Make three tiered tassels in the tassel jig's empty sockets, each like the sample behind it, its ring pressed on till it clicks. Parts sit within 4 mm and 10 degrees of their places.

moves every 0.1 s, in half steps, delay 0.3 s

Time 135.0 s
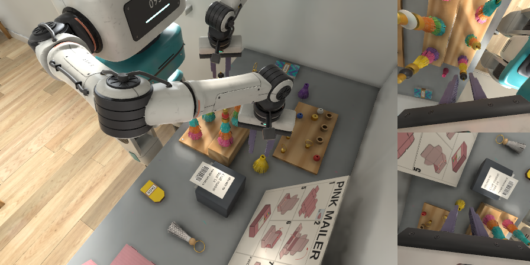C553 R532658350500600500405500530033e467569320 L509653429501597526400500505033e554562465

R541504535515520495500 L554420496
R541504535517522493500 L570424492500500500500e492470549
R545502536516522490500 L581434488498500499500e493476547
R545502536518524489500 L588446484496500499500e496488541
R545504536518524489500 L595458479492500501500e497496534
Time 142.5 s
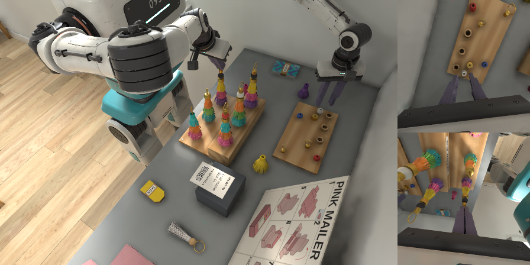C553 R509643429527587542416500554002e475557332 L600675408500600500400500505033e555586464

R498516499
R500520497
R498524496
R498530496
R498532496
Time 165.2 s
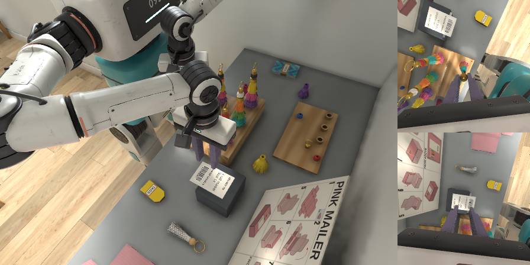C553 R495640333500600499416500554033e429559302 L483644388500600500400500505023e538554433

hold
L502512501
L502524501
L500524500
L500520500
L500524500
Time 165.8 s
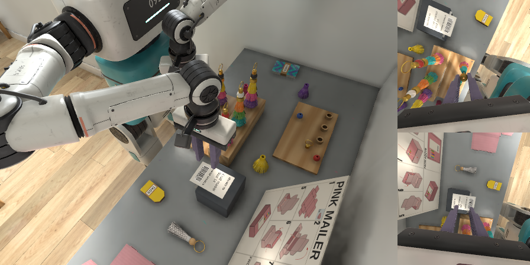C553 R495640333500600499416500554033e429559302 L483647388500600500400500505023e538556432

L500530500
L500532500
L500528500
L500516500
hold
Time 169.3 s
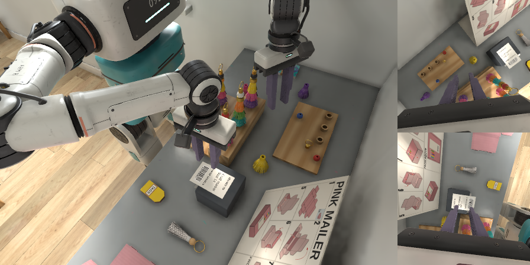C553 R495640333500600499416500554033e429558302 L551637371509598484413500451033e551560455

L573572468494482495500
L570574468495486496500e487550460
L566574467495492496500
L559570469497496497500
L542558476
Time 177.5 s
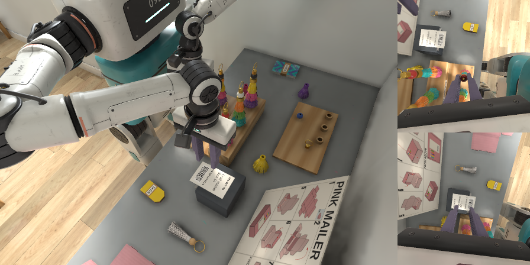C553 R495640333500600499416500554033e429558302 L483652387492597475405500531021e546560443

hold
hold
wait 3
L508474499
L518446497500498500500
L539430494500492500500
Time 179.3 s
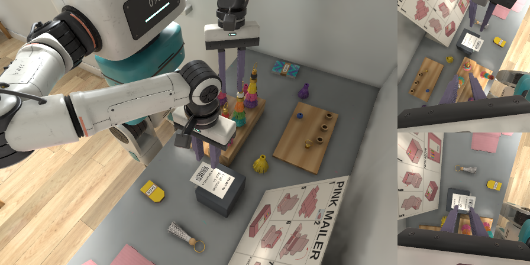C553 R495640333500600499416500554033e429558302 L520624379502597475400500491033e550549464

L589558482500466497500
L587564485500466497500
L583566487498466499500e506534481
L581570488498466499500e503530479
L580572490498468499500
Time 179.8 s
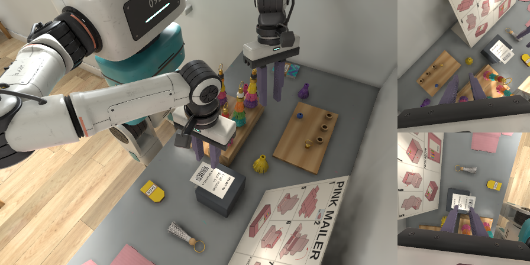C553 R495640333500600499416500554033e429558302 L546636374510597477408500460033e553558462

L577574490498476499500
L576574492500484497500
L569576491500492497500
L560574491
L542562494
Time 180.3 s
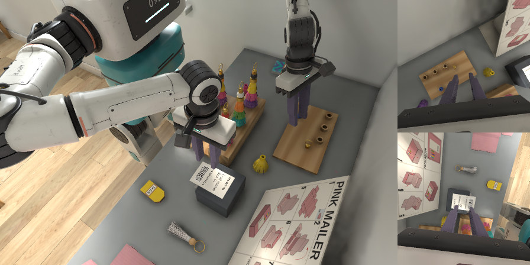C553 R495640333500600499416500554033e429558302 L568656371516597480423500436033e553569455

L521546497e496530486
L508530497e496514489
L501518498500500500500
hold
hold
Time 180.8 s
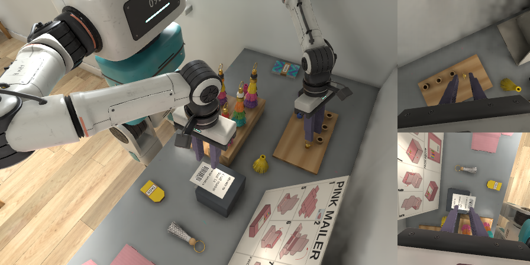C553 R495640333500600499416500554033e429558302 L580672370517597481424500435033e552580451

hold
L500500500
L500502500
L500512500
L500524500
L498534499
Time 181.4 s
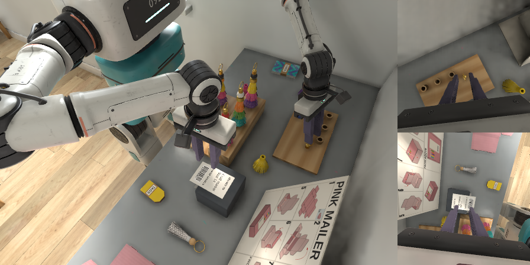C553 R495640333500600499416500554033e429558302 L580674369517597481424500434033e552581450

L498536499
L500528500
L500520500
L500510500
hold
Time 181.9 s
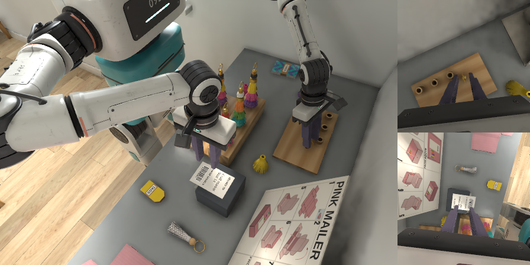C553 R495640333500600499416500554033e429558302 L580681369517597481424500434033e551586449

hold
hold
L500500500500500500467
hold
hold
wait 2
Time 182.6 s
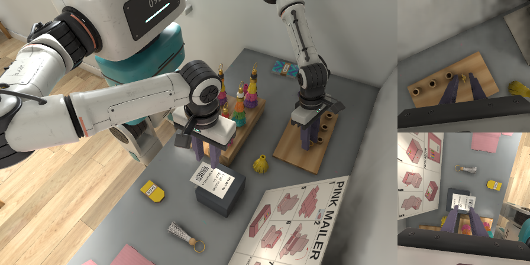C553 R495640333500600499416500554033e429558302 L580683369517597481424500434033e551587449

hold
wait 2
L490476499500502500500
L476450497500506500500e508460512
L457432497500514500500e510446519
L439426497500522500500e509444523
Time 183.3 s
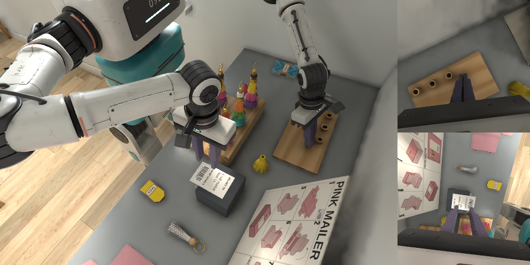C553 R495640333500600499416500554033e429558302 L580683370517597481424500435001e551585449

L430424498500530500500
L428428498502534501500
L426430500502536501500
L425430501502536501500
L424432503500536503500e497456513
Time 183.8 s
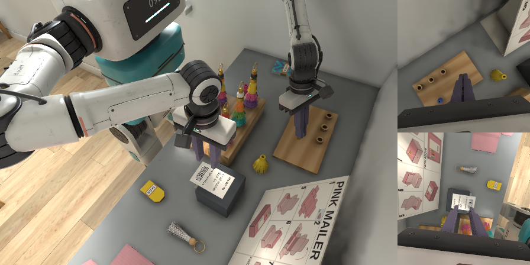C553 R495640333500600499416500554033e429558302 L565663369514596477413501451001e553571455

L422432504500536503500e497462513
L423432510500536500500e497468513
L423436515500536500500e495466515
L422438523502534501500
L421444530502534501500
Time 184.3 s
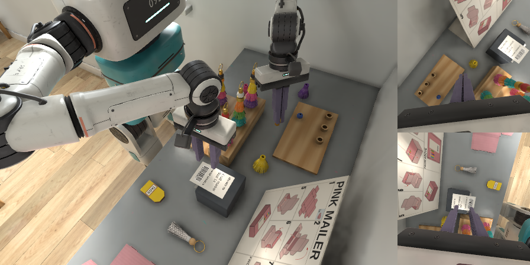C553 R495640333500600499416500554033e429558302 L544644370505596474401500483001e553561460

L418458537502536501500
L412474540502536501500e497482513
L408492536502536501500e496486502
L403508530502536501500e496496486
L401518526500534503500e494504471
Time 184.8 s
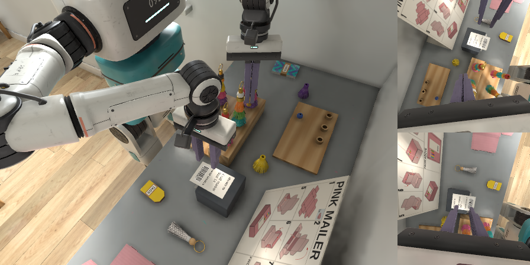C553 R495640333500600499416500554033e429558302 L521630378496597474402501517001e552553464

L402524521499534502500e492506461
L406528517500528500500e489506451
L413532515502518501500e485504447
L437530509500510503500
L464526505
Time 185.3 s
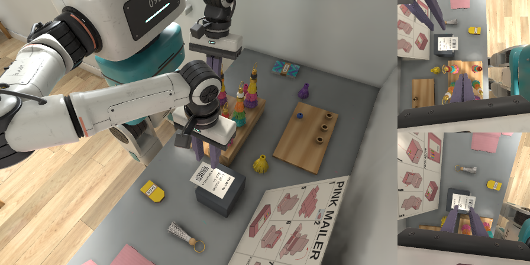C553 R495640333500600499416500554033e429558302 L495633385488597477412501548001e550553456

L483520504
L496516502500500500500
hold
hold
hold
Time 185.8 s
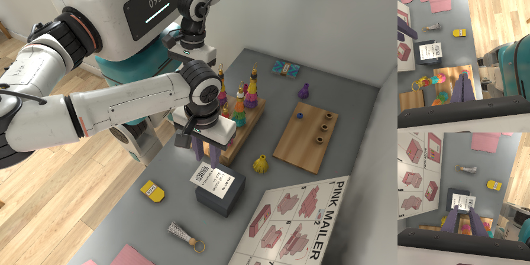C553 R495640333500600499416500554033e429559302 L483640387486597478416500554001e548555448

L501502498
L501508498
L500510497
L500510497
L500512500
L502512501
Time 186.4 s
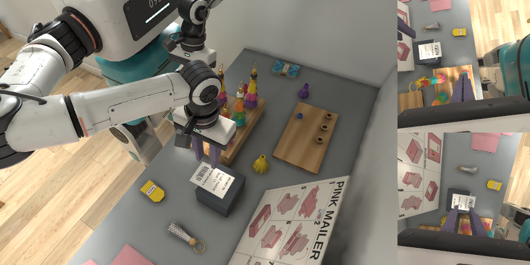C553 R495640333500600499416500554033e429559302 L483642387486597478416500554001e548556448

L502510501
L500510500
L500512500
L500514503
L500520503
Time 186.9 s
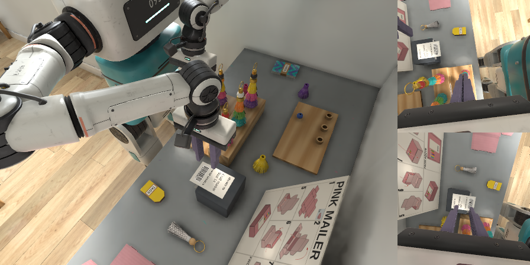C553 R495640333500600499416500554033e429559302 L483645387486596478416500554001e548558447

L503524503
L502528504
L502534504
L502500501500500500500
L503500503503500500500
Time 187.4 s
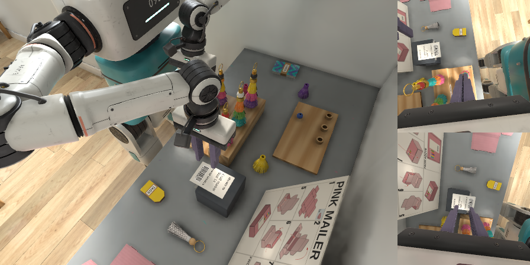C553 R495640333500600499416500554033e429558302 L482645386486596476416501554001e548558447

hold
L500500500
hold
hold
L502496501501500498500
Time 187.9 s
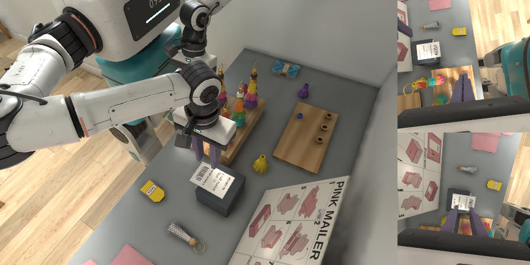C553 R495640333500600499416500554033e429559302 L482645387485596477416500554001e548558447

L502494501
L502492501
hold
L502496501
hold
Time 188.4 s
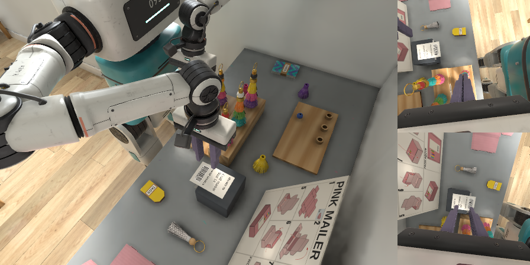C553 R495640333500600499416500554033e429559302 L482644387486596478416500554001e548558447

hold
hold
L502504501
L502506501
L502506501
hold
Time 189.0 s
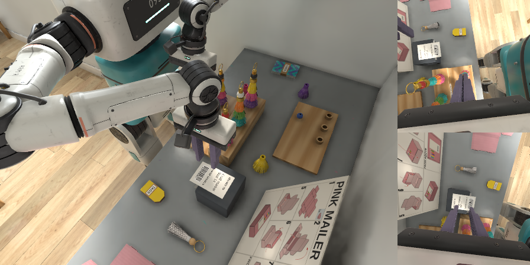C553 R495640333500600499416500554033e429559302 L483643387486596477416500554001e548558448

hold
hold
L502502501501500498532
hold
L502500501
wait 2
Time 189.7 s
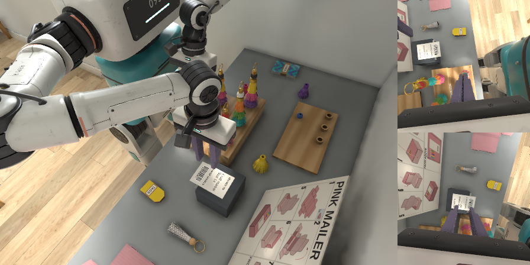C553 R495640333500600499416500554033e429559302 L483645387485596477416500554001e548558448

hold
hold
hold
L512478505500500500527
L528456511
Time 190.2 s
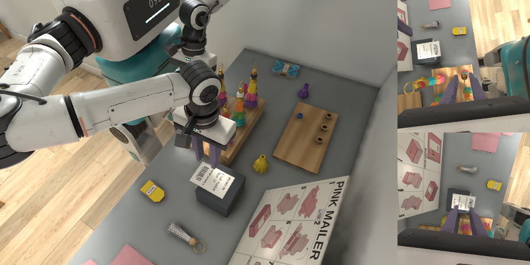C553 R495640333500600499416500554033e429559302 L483645387486597478416500554033e548558447

L544438517504500498500
L554428520510500495500
L563426522512500492500
L571432525516500490500e494462537
L580440524519500487500
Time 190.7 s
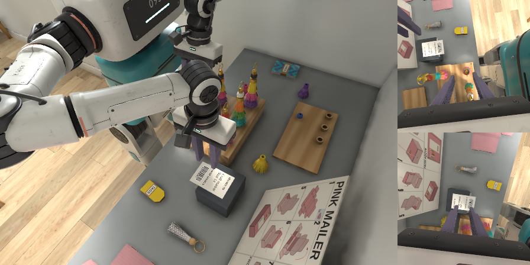C553 R495640333500600499416500554033e429559302 L490634390487597480416500554060e550552458

L583448524519500487500
L585458524518500489500
L585468521516500490500
L568480516
L545490510503500497500
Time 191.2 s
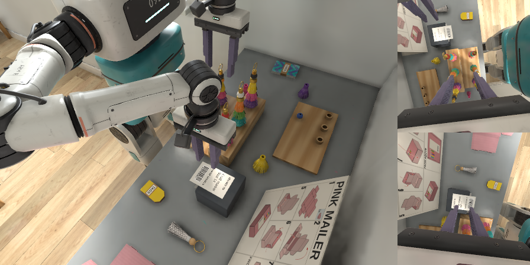C553 R495640333500600499416500554033e429558302 L511617396497600495416500554060e549545466

L523496504
hold
hold
hold
hold
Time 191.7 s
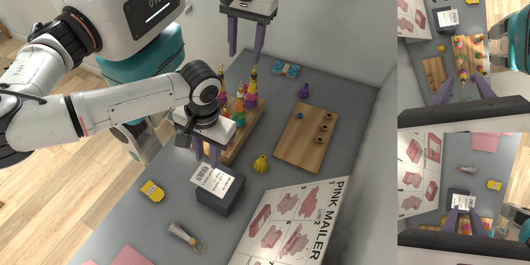C553 R495640333500600499416500554033e429558302 L524612400500600501416500554060e550546470

hold
hold
hold
hold
hold
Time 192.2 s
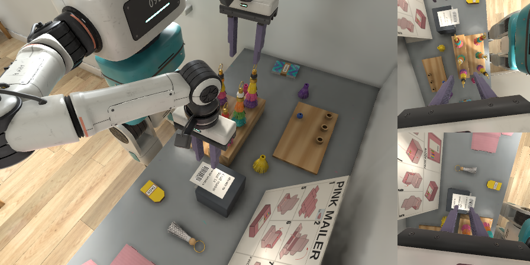C553 R495640333500600499416500554033e429558302 L524613399500600501416500554060e550546470

hold
hold
hold
hold
hold
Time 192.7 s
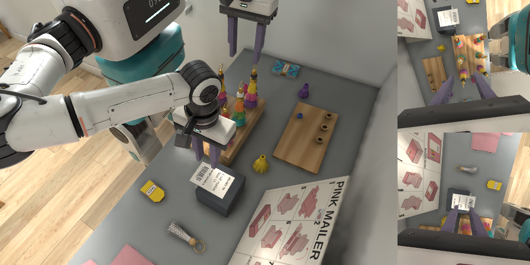C553 R495640333500600499416500554033e429558302 L524613399500600501416500554060e550546470

done
